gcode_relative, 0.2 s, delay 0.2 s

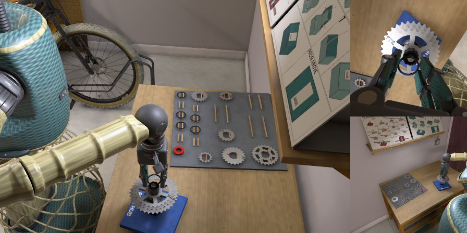R 611 -333 180, 0 1 -100, -99 -12 -1, 38. Camera 766 -997 1044, -10 73 -67, 99 15 1

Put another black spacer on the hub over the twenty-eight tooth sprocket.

G91 G1 X-0.5 Y-0.5 Z-1.3 A0.0 B0.0 C0.0 S28.4
